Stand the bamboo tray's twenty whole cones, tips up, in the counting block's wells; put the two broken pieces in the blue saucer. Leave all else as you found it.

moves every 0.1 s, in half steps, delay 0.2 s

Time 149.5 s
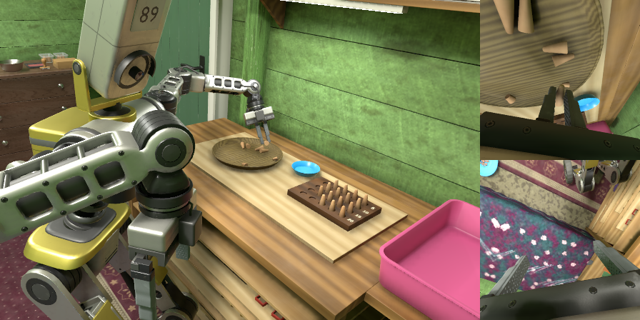C526 R480601349500600500523500597110e417568323 L536644578532584457594466504015e451587577

L531498421509568450500
L530498423510564445500
L529500424512562444500
L529500427513560442500
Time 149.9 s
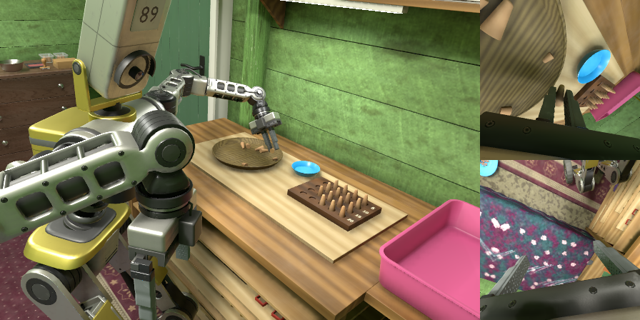C526 R480601349500600500523500597110e417568323 L543643561536575445566438458015e454589577

L530498426513558440500
L530498426513556440500
L529498427514552438500
L528500429514548438500
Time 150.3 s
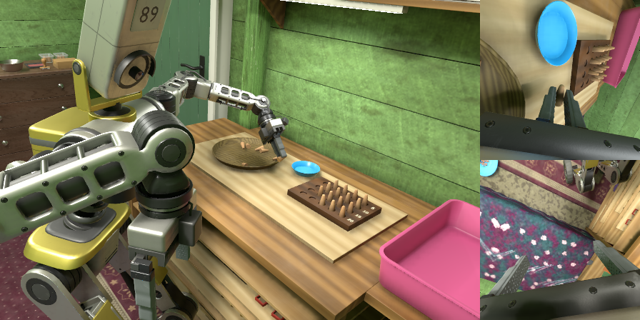C526 R480601349500600500523500597110e417568323 L550643543540563433504426433015e458590577

L528500429511544438500
L528500431513542440500
L527500433514538441500
L527500433513534442500
